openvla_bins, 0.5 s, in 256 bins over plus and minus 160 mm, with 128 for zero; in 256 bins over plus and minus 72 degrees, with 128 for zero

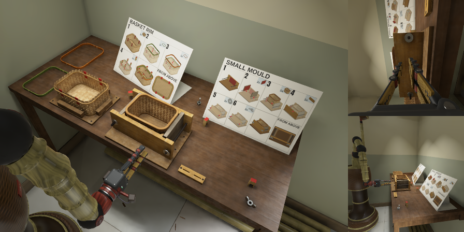R -130 141 937, 49 -63 60, -6 66 75, 19. Base. Camera 869, 6 -66 -75

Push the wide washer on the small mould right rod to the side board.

183 152 123 128 128 128 36 128 128 128
